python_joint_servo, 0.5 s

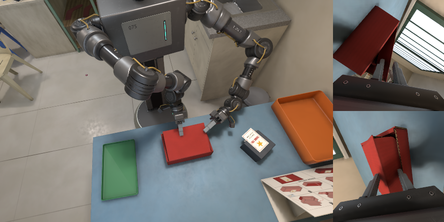R joints 92 -21 -128 99 -76 -33 134, 482 26 873, 60 -7 -80, -79 10 -61, 50. L joints 51 50 -98 93 13 24 -16, 524 152 875, 36 -92 -19, 36 -5 93, 24. Torso joints 776. Base. Camera 810 -105 1717, -48 10 -87, 31 95 -6
right.servo_j([1.608, -0.375, -2.229, 1.728, -1.332, -0.574, 2.331])
right.gripper.move(0.050)
left.servo_j([0.887, 0.868, -1.705, 1.618, 0.220, 0.416, -0.274])
left.gripper.move(0.024)
torso.move(0.776)
base.move(0.000, 0.000, 0.000)

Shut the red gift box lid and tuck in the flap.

right.servo_j([1.607, -0.374, -2.229, 1.726, -1.330, -0.574, 2.328])
right.gripper.move(0.049)
left.servo_j([0.880, 0.935, -1.701, 1.644, 0.220, 0.458, -0.276])
